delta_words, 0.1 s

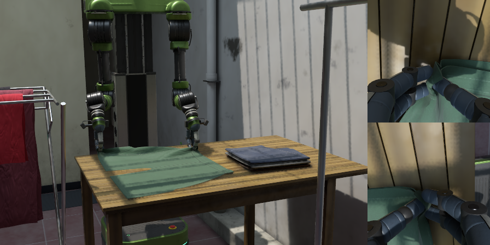R -403 484 1964, 0 100 0, -31 1 95, 0, tips 0 -13 144, 12 0 145, -12 1 145. L 39 495 2012, 0 100 0, 40 0 -92, 0, tips 0 12 144, 12 -3 146, -12 -4 146. Base. Camera 1328, 0 18 98, 100 1 0

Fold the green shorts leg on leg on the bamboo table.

R right 1 up 30 near 6 ccw 1t500525487i500482490m500482490 L right 1 up 18 near 3 tipaway 0t500475486i500520488m500519489 B500500500
